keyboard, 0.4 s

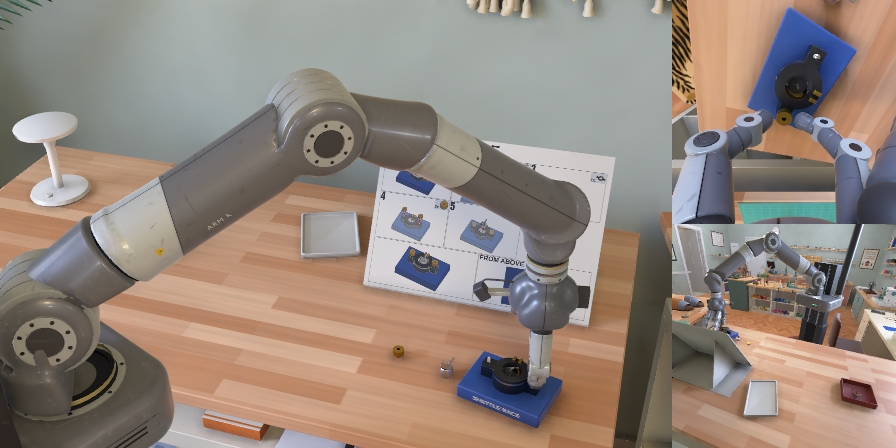R 278 930 1042, 0 100 0, 17 0 99, 25, tips 0 -25 176, 30 124 157, 0 23 178, -30 125 157. Base. Camera 1013, -2 54 84, 100 3 0

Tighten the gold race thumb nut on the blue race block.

> f4 q46 x1
